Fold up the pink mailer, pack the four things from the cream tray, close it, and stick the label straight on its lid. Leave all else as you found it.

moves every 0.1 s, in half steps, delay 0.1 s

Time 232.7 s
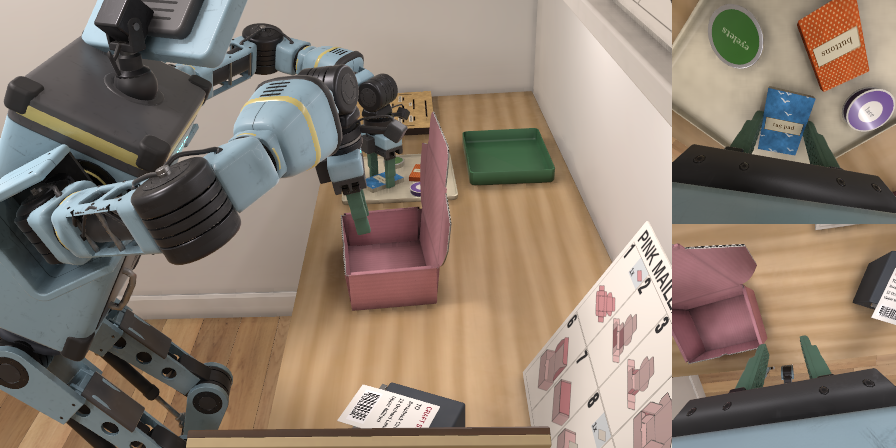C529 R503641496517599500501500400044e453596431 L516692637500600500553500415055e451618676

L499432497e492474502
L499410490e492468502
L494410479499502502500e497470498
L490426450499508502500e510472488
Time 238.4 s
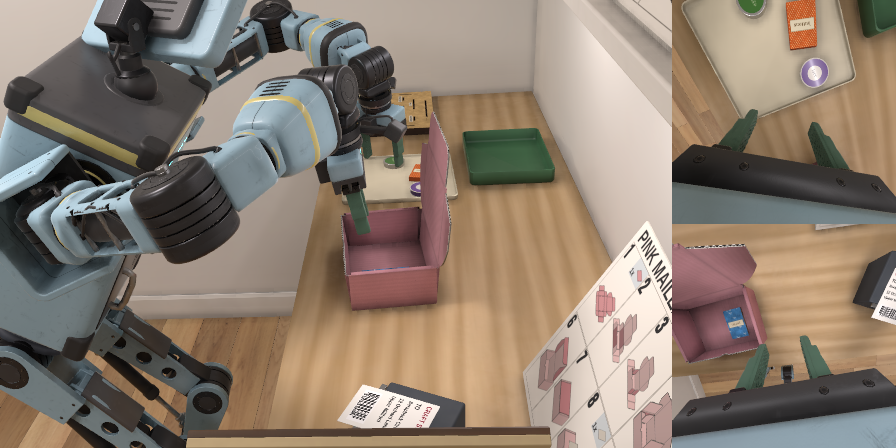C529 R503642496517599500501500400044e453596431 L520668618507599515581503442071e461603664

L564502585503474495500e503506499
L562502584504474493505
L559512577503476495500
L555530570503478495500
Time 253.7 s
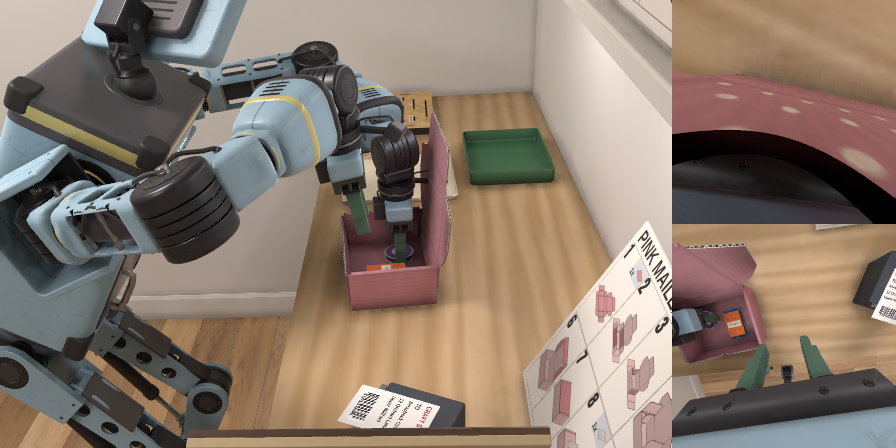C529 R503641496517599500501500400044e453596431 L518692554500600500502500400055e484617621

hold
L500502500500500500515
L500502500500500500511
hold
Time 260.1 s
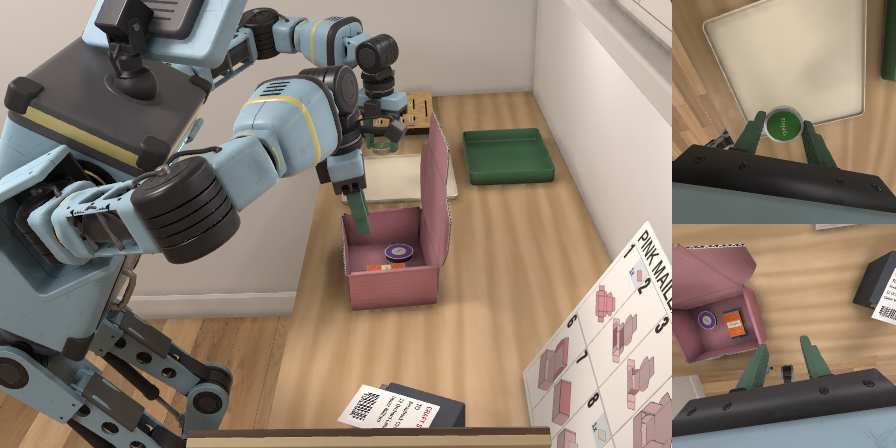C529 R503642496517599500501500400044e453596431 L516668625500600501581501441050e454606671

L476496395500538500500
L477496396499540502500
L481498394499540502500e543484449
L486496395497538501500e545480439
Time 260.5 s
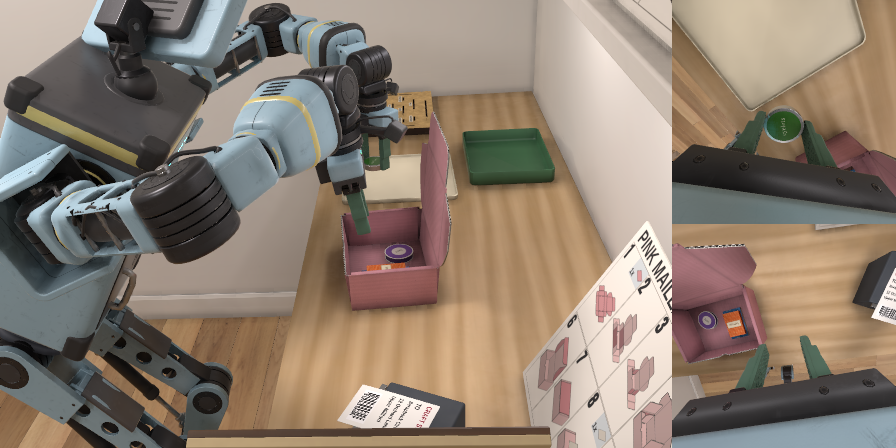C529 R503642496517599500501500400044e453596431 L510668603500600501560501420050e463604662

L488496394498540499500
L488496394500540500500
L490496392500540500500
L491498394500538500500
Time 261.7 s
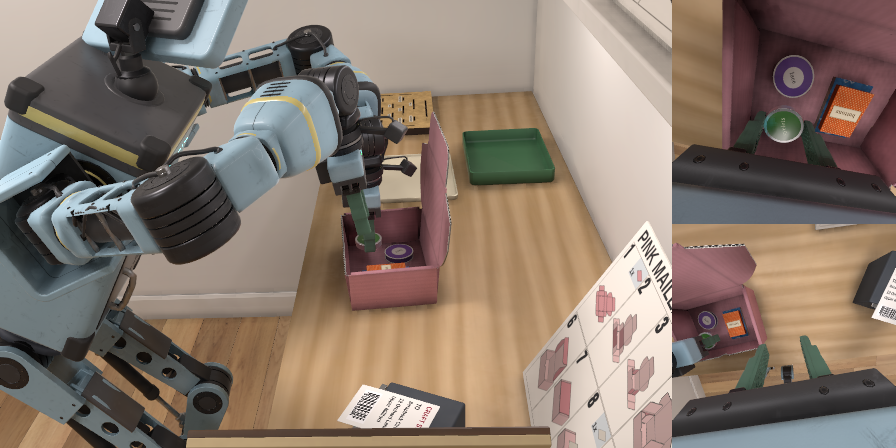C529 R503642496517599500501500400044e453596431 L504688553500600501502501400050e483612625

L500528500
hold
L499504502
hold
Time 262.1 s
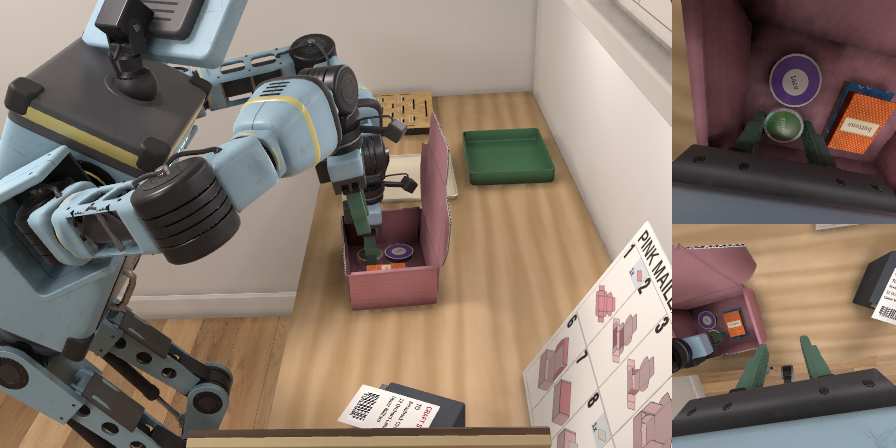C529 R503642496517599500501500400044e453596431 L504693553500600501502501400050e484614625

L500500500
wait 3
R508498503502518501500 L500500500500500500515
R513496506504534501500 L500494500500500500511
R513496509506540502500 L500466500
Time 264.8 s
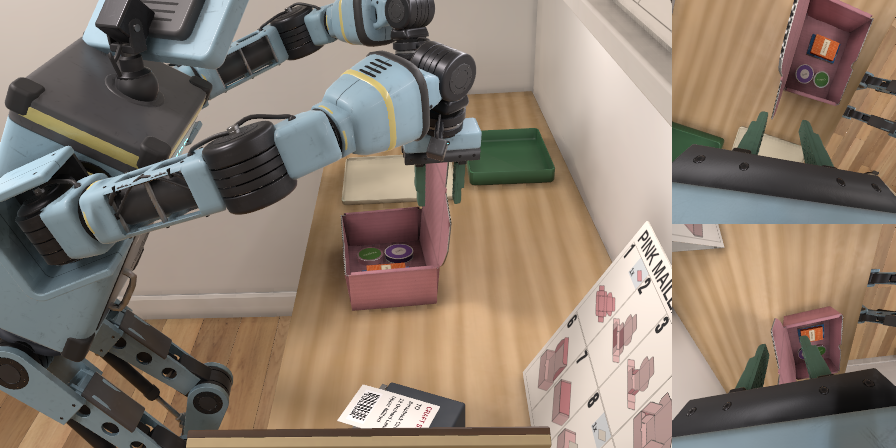C529 R533639504497599513400498497044e469596458 L532638580498598479400497494045e475602643

L505508496498506499500
R499500502501500498500
hold
hold
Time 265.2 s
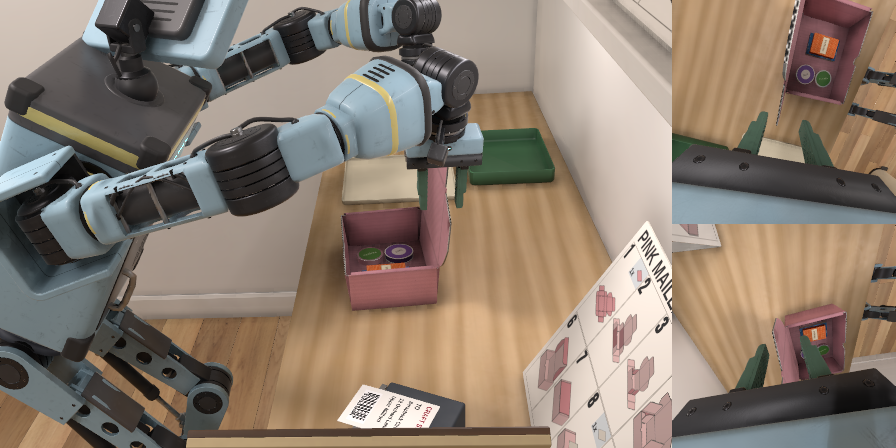C529 R534641504498599514400498499044e469597459 L533640579497597478400497499045e476604641

hold
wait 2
R500498500
hold
hold
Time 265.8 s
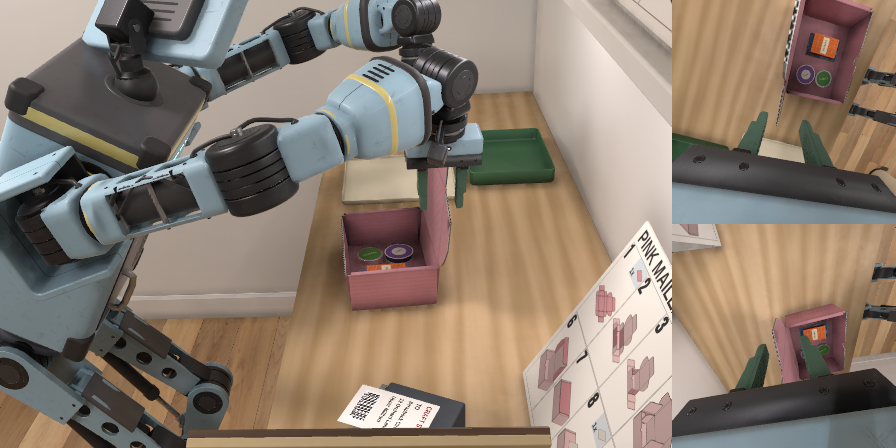C529 R534641504498599514400498499044e469597459 L533640579498597478400497499045e476604641

hold
R514506500499498509503 L507504500499498509497
R528514502500498519491 L517510499499498516491
R523528505 L514524497500500514500
R508538506501500506473 L503536495500500507484
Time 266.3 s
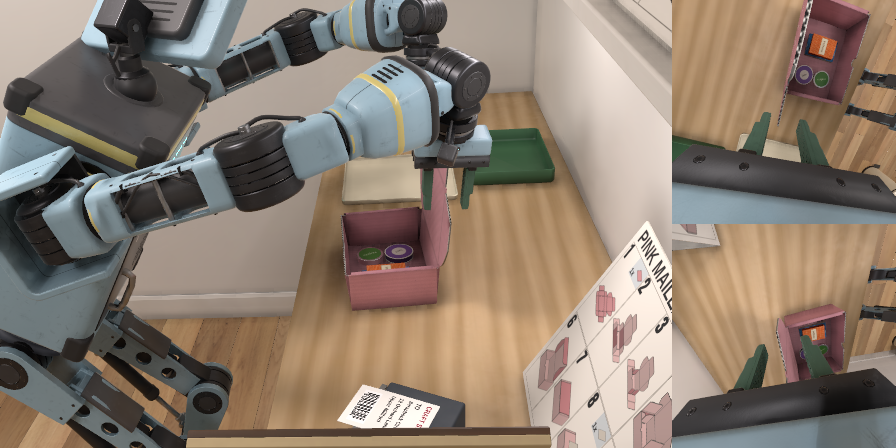C529 R537643505489599514401490498039e473601469 L535642579491597477401490498036e479605636

R496538502 L496538492
R493536503500500500478 L494536494500500500478e500512507
R498524503 L497526498
R499512502
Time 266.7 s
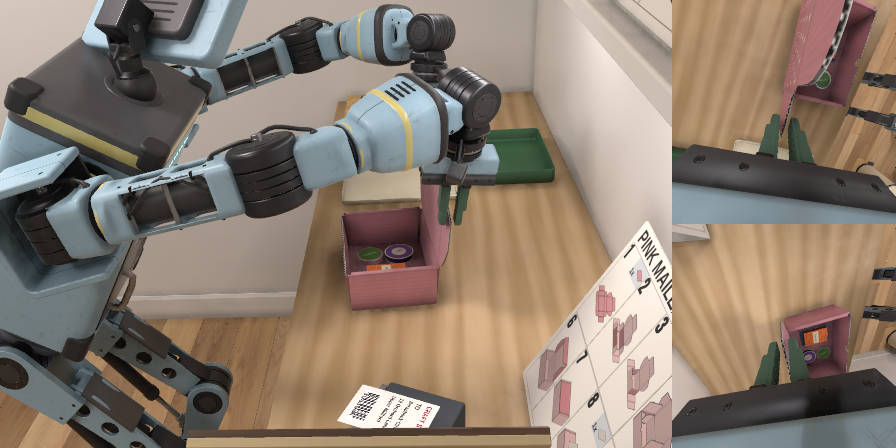C529 R537650505489598514401489498006e473604467 L534649578489597477401488498006e479608637

L500508500500500500500
L500508500
R497508501497510501500 L497508501502490501500
R493508500497522501500 L491508499503476502500
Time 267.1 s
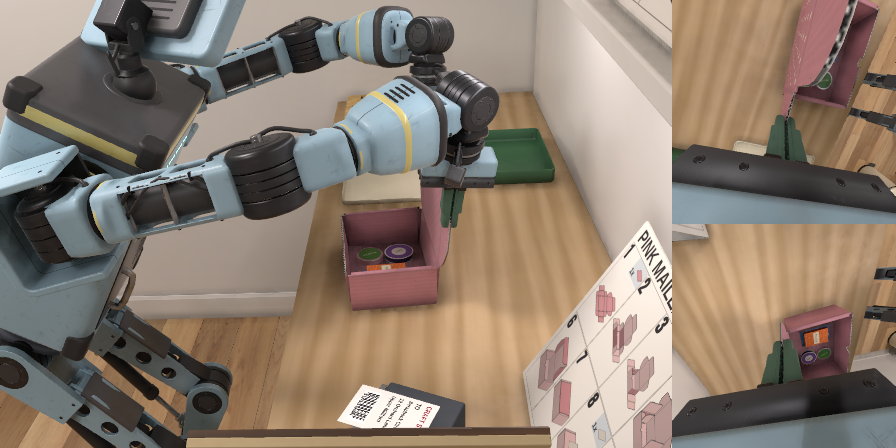C529 R537650506489598514401489499002e473603466 L534649578490597477401489497002e479608638

R486508503494536501500 L485508497504464501500
R483506503494548501500 L481506497506452502500
R481506507493556500500 L478506493506444502500e487488523
R480506508492562502500e487478477 L478506490508440503500e486480514
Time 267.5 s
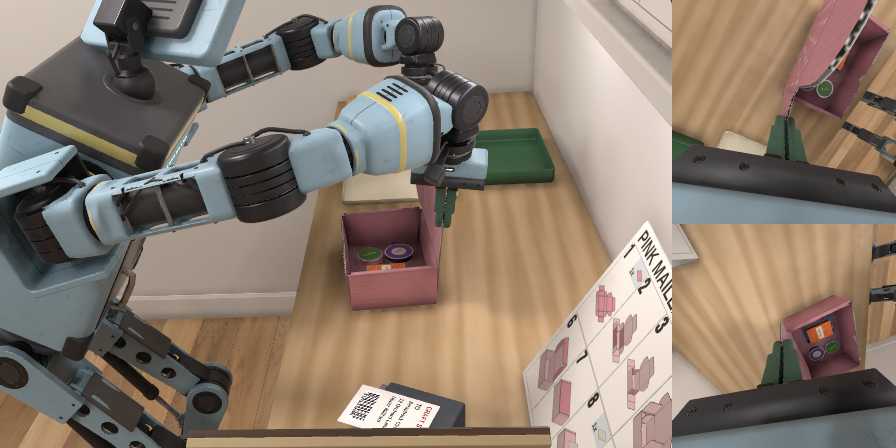C529 R534650506493599513404490527002e471601459 L531649577497598478406490467002e476606643

R481506511492564502500 L477506487508438503500e489478509
R481506514492564502500 L481506485508440503500
R485506516492564502500 L482506483508440503500
R486508517492564502500 L483506482508440503500
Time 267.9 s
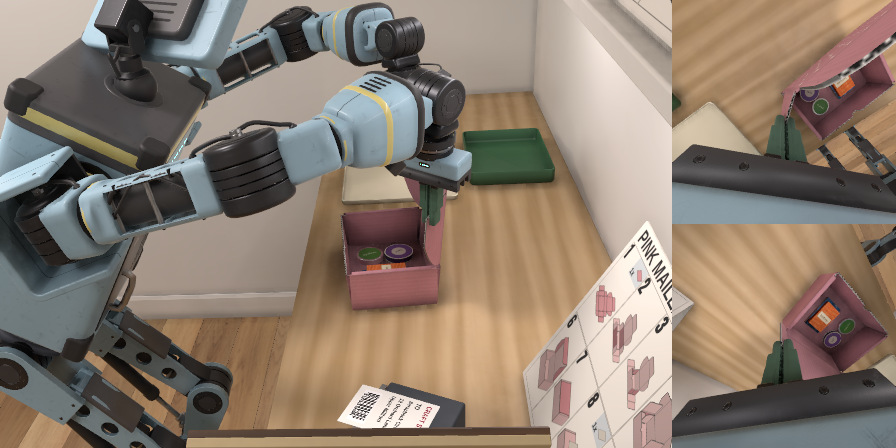C529 R530649508498599511422492562002e469597457 L528648575505598483426492433002e475603644

R488508518493562500500 L487506480508438503500
R490508519493562500500 L488506478508438503500e505478474
R492508519492560502500 L491506477505442503500e505476470
R495508518493558503500 L495506478505444503500
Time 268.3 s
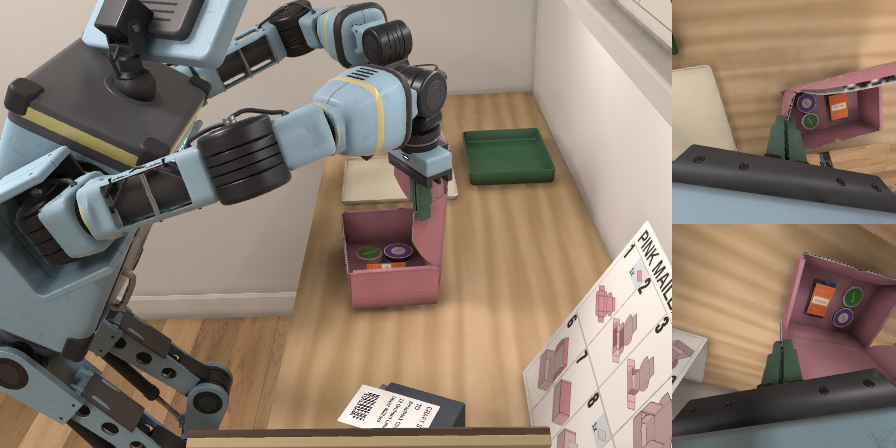C529 R527649513503600505462496593002e468592460 L524648571511599493468497405002e475597639

R496508517494556501500 L497506479506448502500
R499508516494552501500 L499506480506450502500
R494510508496538495500e495482511 L494508484503464495500
R487514501497520486500 L487512491502482487500
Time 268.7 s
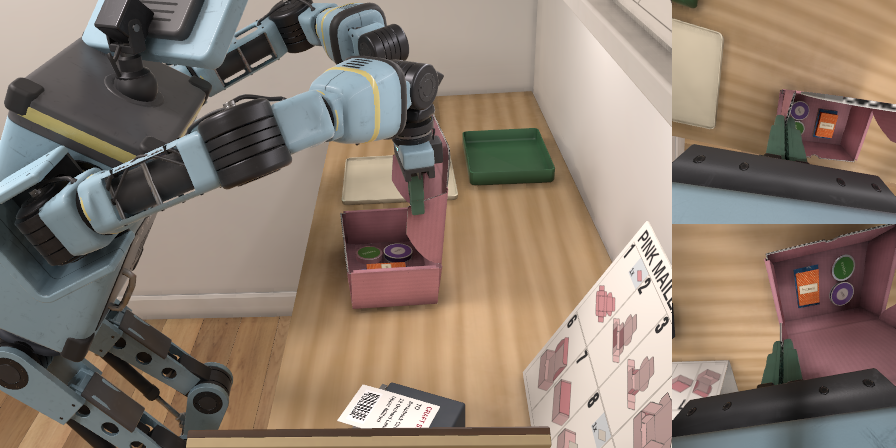C529 R526649517504600500499500600002e467589464 L524648567513599501505500400002e476594633

R476520496499508473500 L474518495502494475500
R467526492499504461500 L463524497503498463500
R461532491499504454500e470484444 L458532499503500456500e482482527
R459540492500502450500e476492453 L457540500503500449500
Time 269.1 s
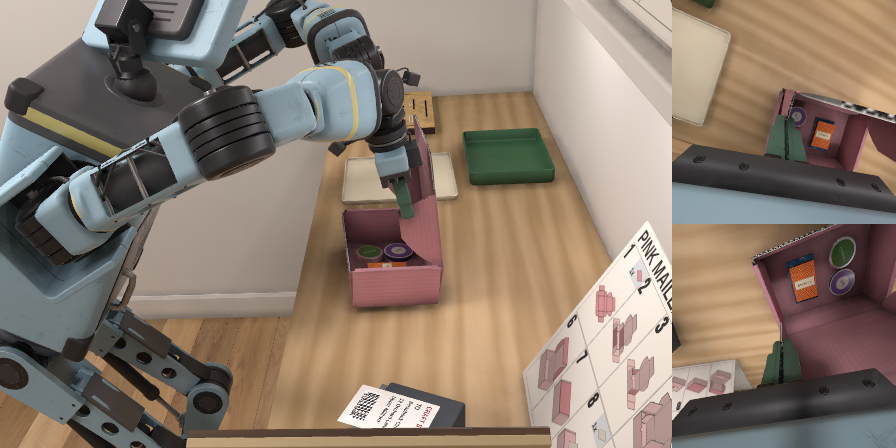C529 R521651517524597500504500600002e462584457 L519650566532595503509500400002e474592637

R460544495500502445500e483492472 L458546501502498446500
R464546496502502446500e496498492 L463548502501498448500
R469544496501502448500 L467548502501498451500
R473546497500502450500 L472550503503498449500
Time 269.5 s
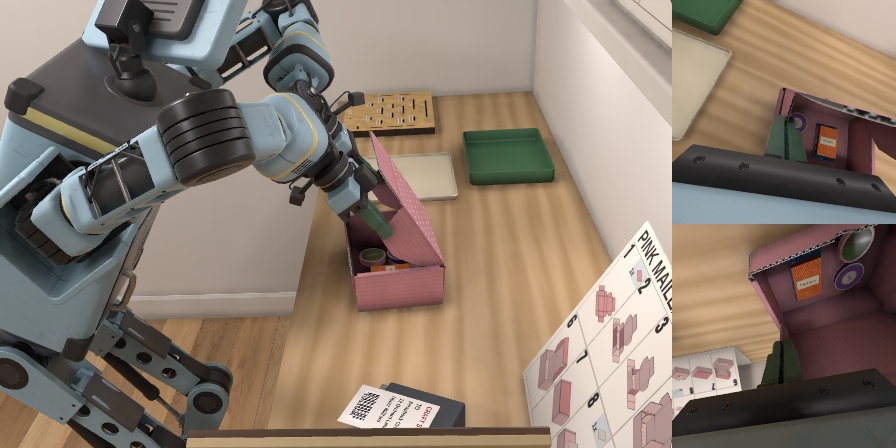C529 R511661517564577501503497600002e460584451 L509659565571571503508497400002e475592634

R478550497502502446500 L476552503502498446500
R481540500504502454500 L482544502500498457500
R490520501504502476500e522532524 L489524502498498477500e519530460
hold
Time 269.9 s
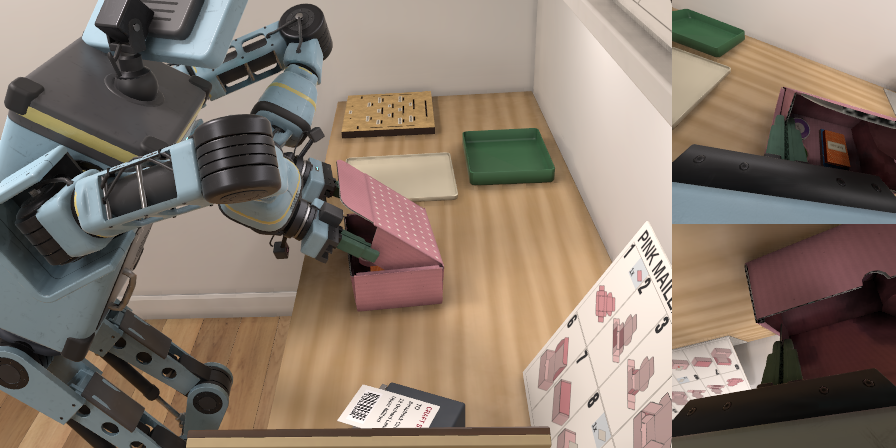C529 R507670517586551501502495600002e467594457 L505668565590543503506495400002e482601622

hold
hold
R502500497500502500519
hold
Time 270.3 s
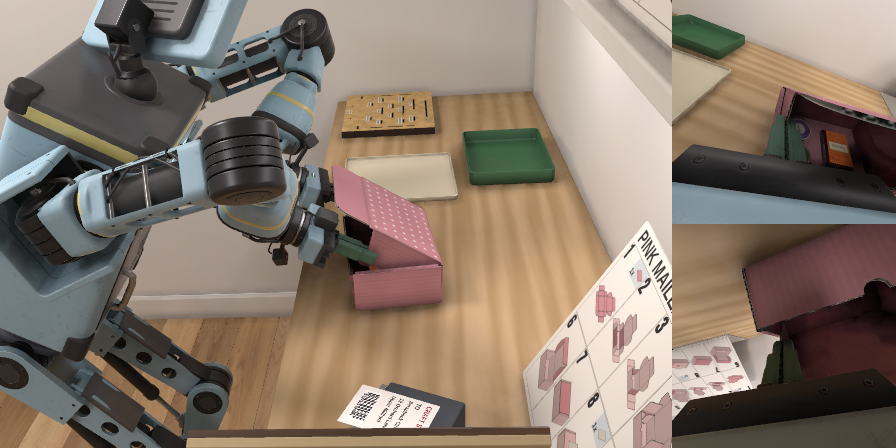C529 R506670517587550501502494600002e467594457 L504669565591542503506494400002e482601622

hold
R499500502500500500500
R498496499498498503500e496500488 L500500500500500500500
R494486494495492511500e483496467
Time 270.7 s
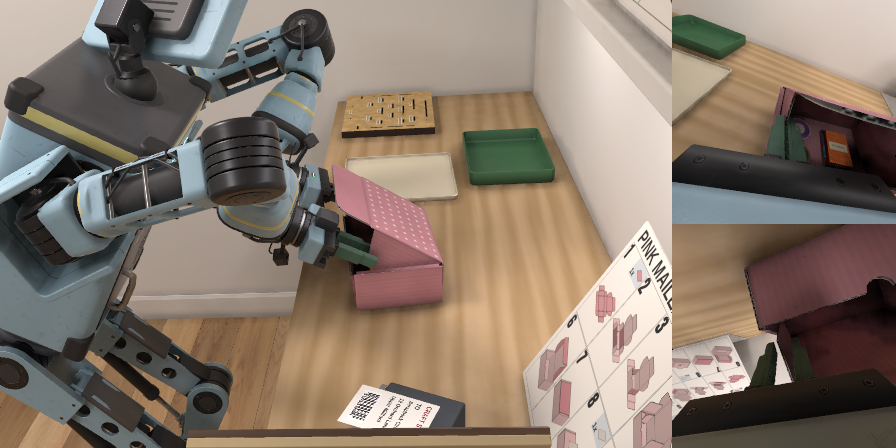C529 R506670517586550501502495600021e467594456 L504669565591542504507494400002e482601622

R487476491495492518500e475490447
R474472492497494527500e470488447
R473474480496496531504e463484444
R484476456494496534500e451492425
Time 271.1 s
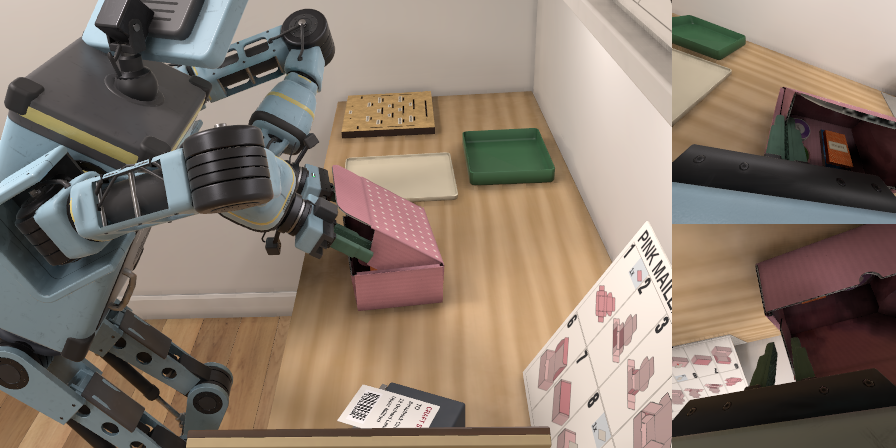C529 R503665515578563503498498600021e460591444 L504669565591542504507495400002e482601621

R504482433495498537509e445508413
R527486422496498543500e448522420
R547490428497498544513e465520448 L500502500
R566492443499498542500
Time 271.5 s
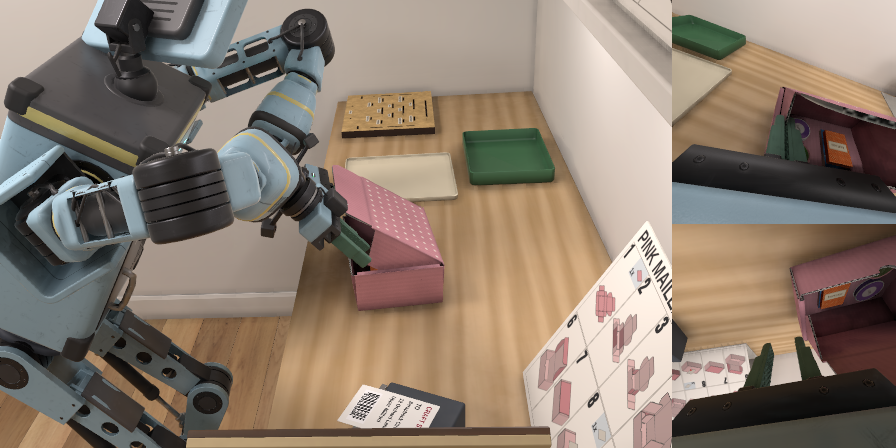C529 R505661500556583502496500600037e450594429 L504669565591542504507495400002e482601622

R579498464498498535516
R588506486498498528500
R592512503497500522517
R594512517498500518500
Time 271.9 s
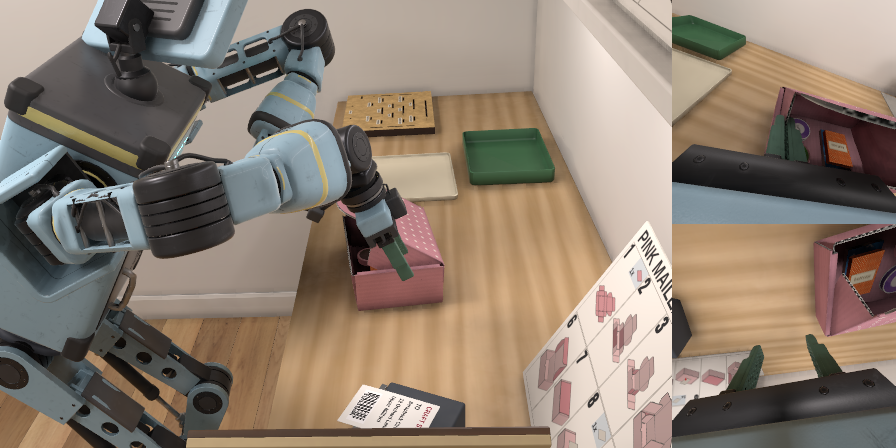C529 R523661494535594502495500600066e458597436 L504669565591542504507495400002e482601621

R583514533497500515512
R564518559498500511500e554516593
R542518581499500504505
R524518595
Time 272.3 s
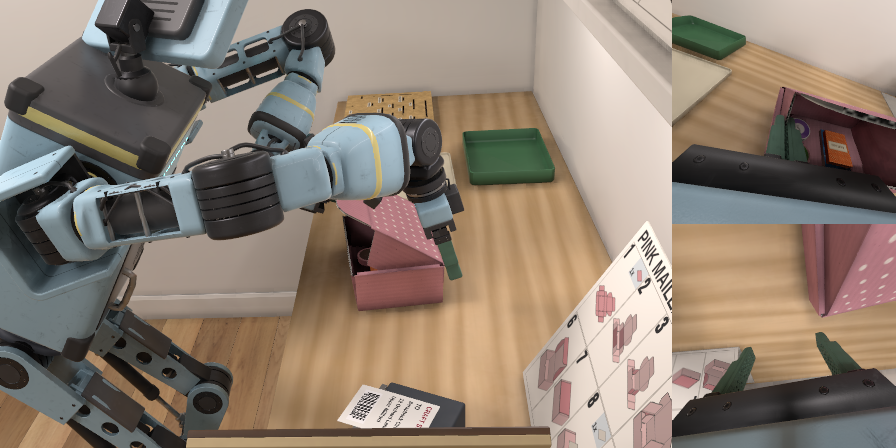C529 R539665503524597501495500600090e469601455 L504669565591542504507495400002e482601621

R510520600500500500506
R506520600
R500526591499500497503
R494538575499500494500
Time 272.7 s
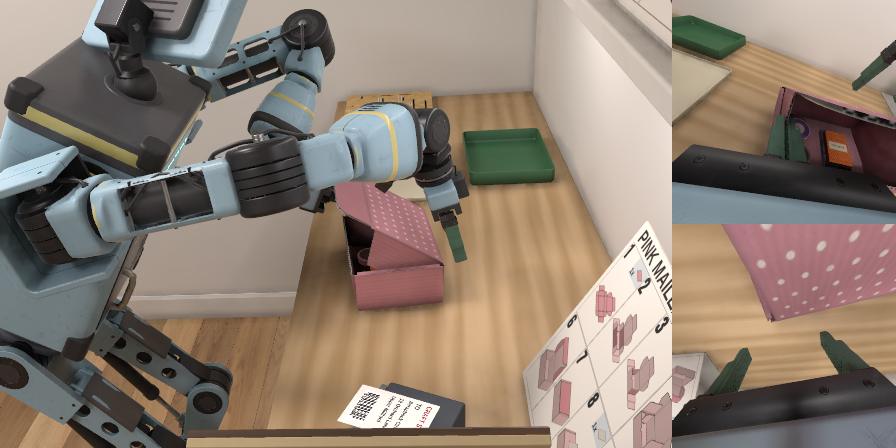C529 R542669524524597501495500600099e474605472 L504669565591542504507495400002e482601621

R489546550500500493500 L500500500499500502519
R485546526501500491500
R486534507 L497494498501500503500
R493518500 L488484497503500509500
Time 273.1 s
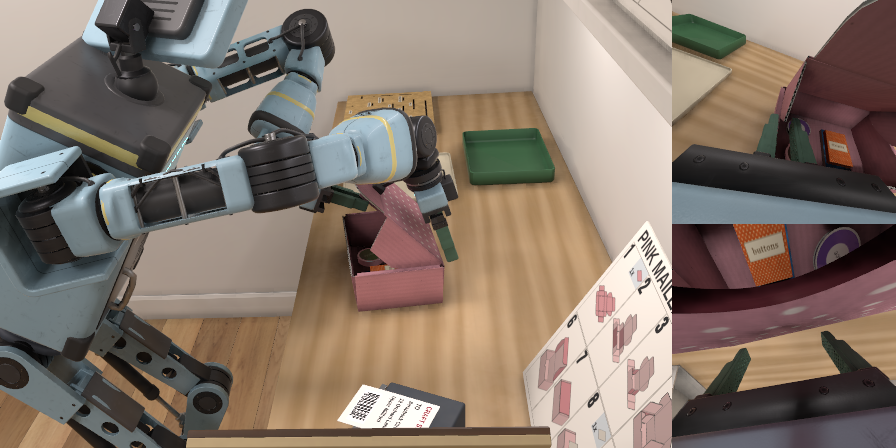C529 R539678534529596501495501600099e475608475 L504669565590543504507495400021e481601622

L478476497504500519500
L471472500501500527500
L461470494498502532493e479462532
L448464480500504536500e479458517
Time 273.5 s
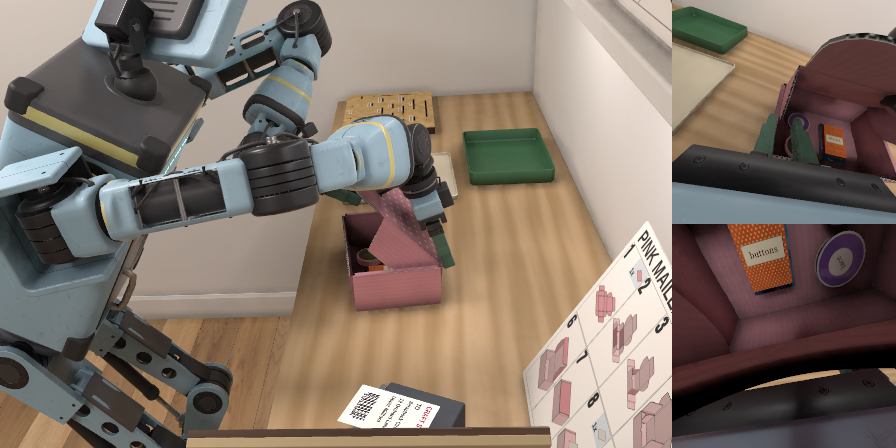C529 R538679534529596501495500600099e475608475 L499663565583556504507498400021e478594627

Re498492499 L444454465501504539487e481456500
L447438453501502542500
L458424448500500540495
L474416445498500539500
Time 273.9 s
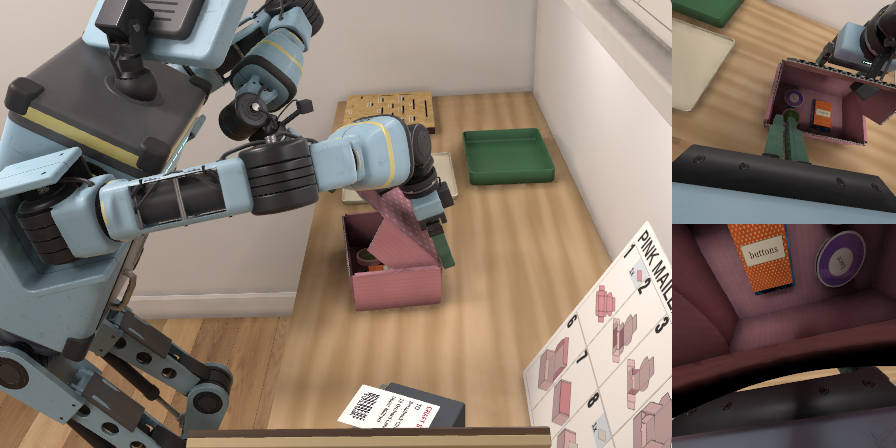C529 R538679534529596501495500600099e475608475 L488652557563577503505500400000e474585627

L494418443497500537500
L514424442497500529500
L529440445
L539466452501500498500
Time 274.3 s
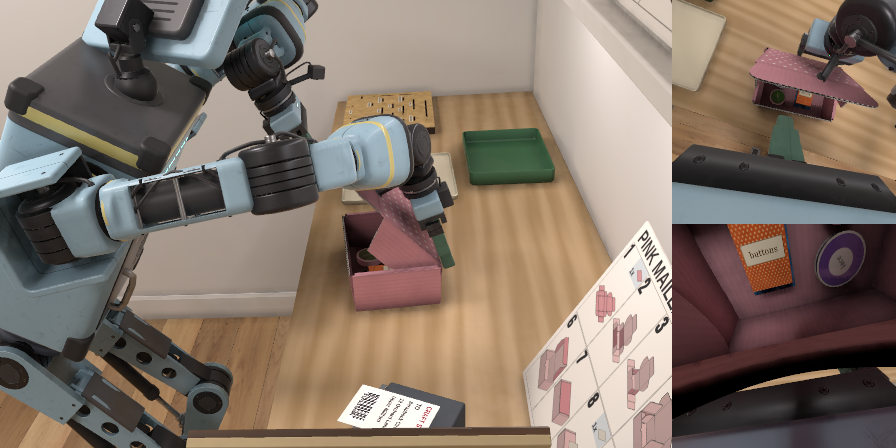C529 R538679534529596501495500600099e475608475 L487637547544590502505500400000e473581623

L535486465501500491500e499490466
L520496484500500493500
L507498497
hold
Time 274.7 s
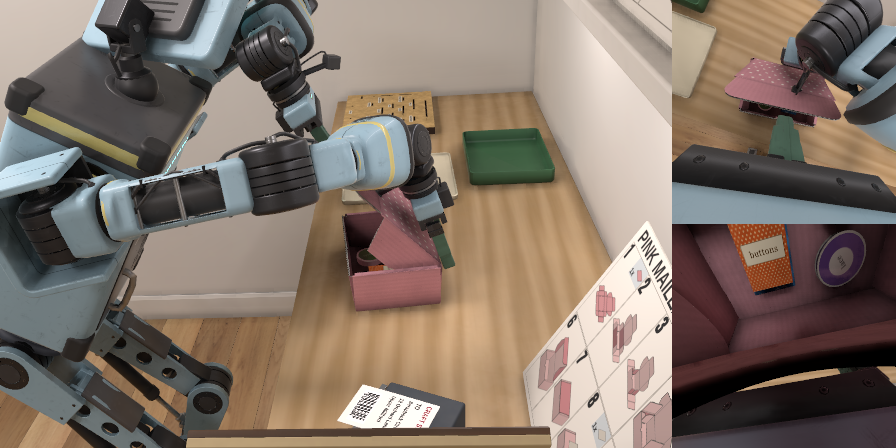C529 R538679533529596501495500600099e475608475 L493632539546589503505500400000e473579616

hold
R498500499 L521508502501500496500
L539516502500500493500
L529520503
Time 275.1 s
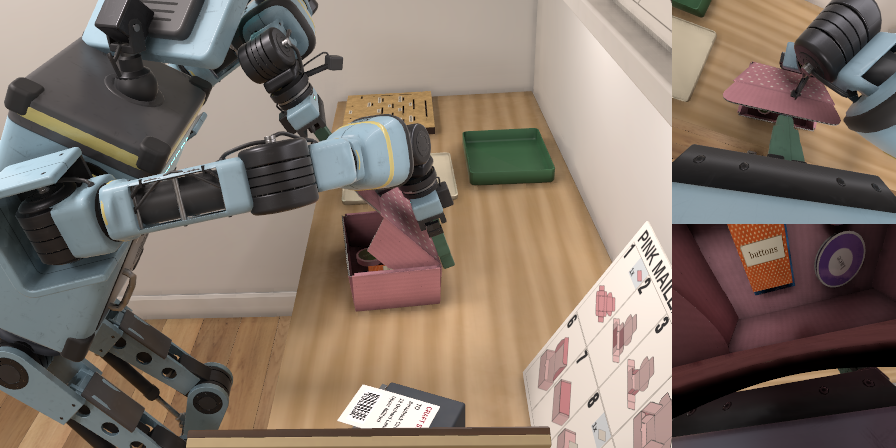C529 R538679533529596501495500600099e475608475 L497634540549587503505500400000e474581616

L509520501499500497500
R497500501 L498518499
L496518499
L496520499
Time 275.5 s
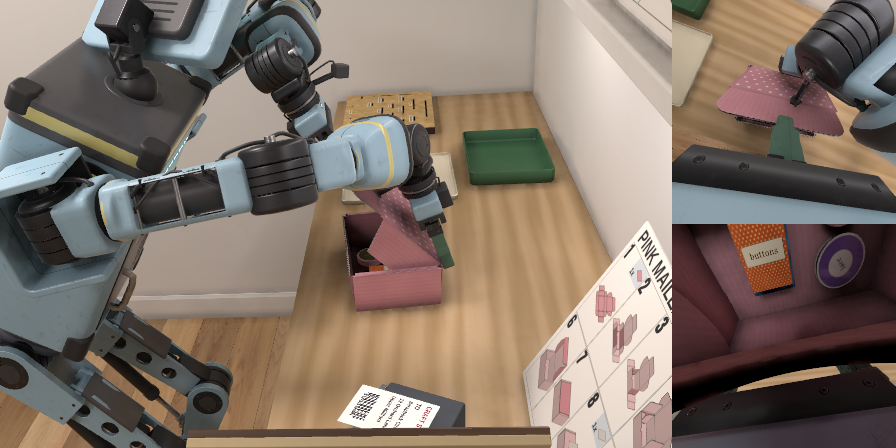C529 R538679533529596501495500600099e475608475 L497637540550587502505500400000e475582616

R499502502500500500500 L496526499
L493530500501500498500
L491536499501500496500
L491542499501500491500e503504488
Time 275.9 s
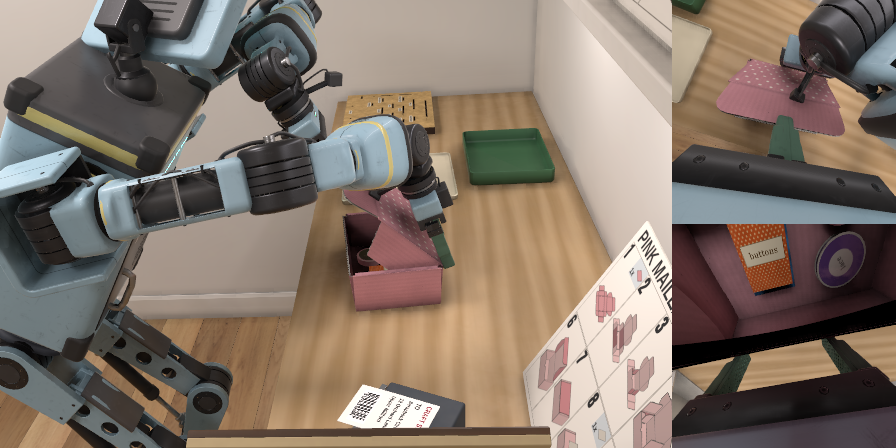C529 R538679533530595501496500600099e475608475 L494641539551586502505500400000e475584615

L491550499502500487500e505506482
L496554499501498484500e507510476
L500556500502498482500
L504552501502500479500
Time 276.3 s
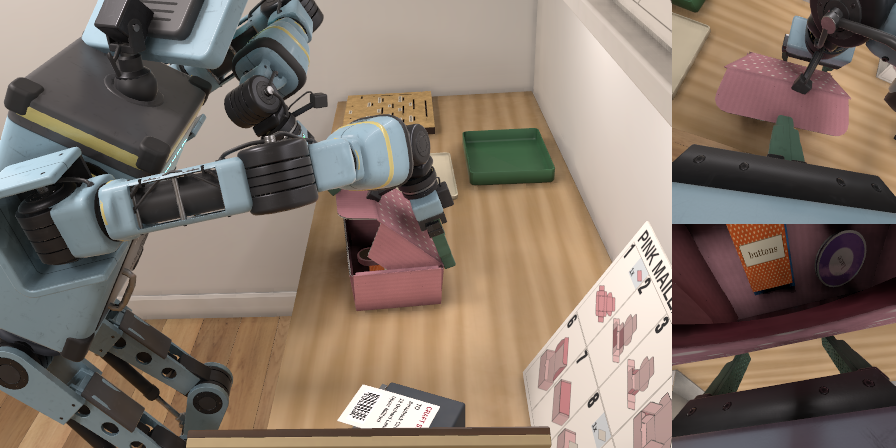C529 R538679533530595501496500600099e475608475 L491651539560580503506500400000e476585610

R497502501500500500500 L507550500501502477500
R497500501501500491500 L512546501502500475500
R497498501501500484500 L515544503502500475500
R497500501502500487500 L516540501501500477500e504514462
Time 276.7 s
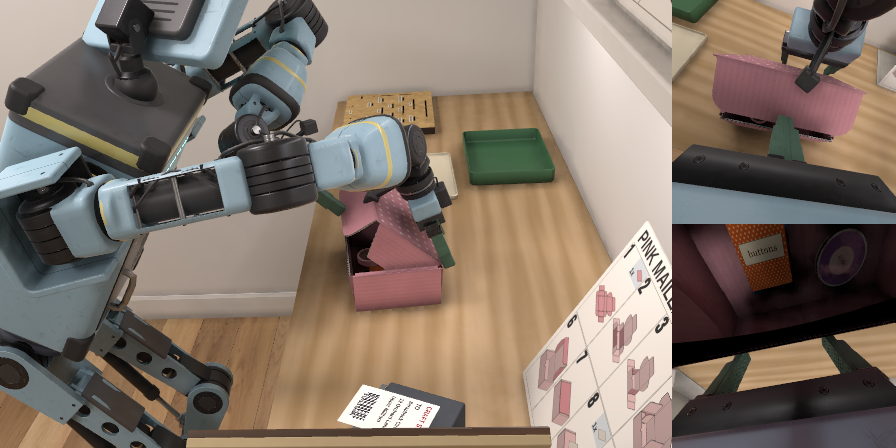C529 R538679533536593501496500600099e475606473 L493660539573568504505500400000e478589603

R499500502501500488500 L518536502501500477500
R499500502501500484500 L519532503503500481500
R499500502502498482500e496482495 L518528502502500487500
R499500502501498488500 L512516501501498491500
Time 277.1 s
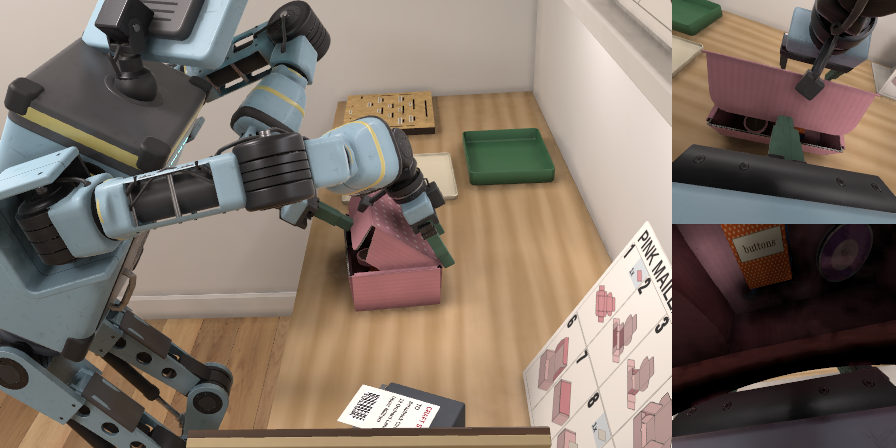C529 R539678533546589502496500600099e474603471 L497667539582557504505500400000e479593597

L506504502
L503500499500500500500
hold
hold
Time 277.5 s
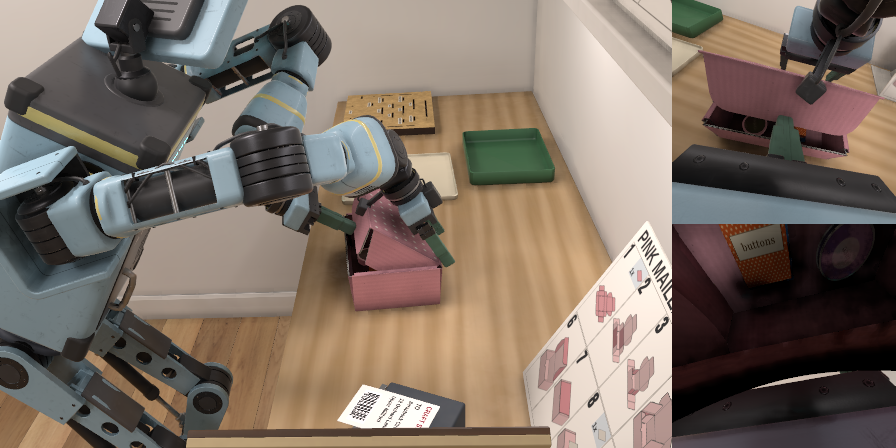C529 R538678534548588502496500600099e474603471 L497668539583556504505500400000e479593596

R500502500500500493500 L506504502501500498500
R500502500502500487500 L509508501499500497500
R500502500500500481500 L509510501
R500500500501498477500 L507508500
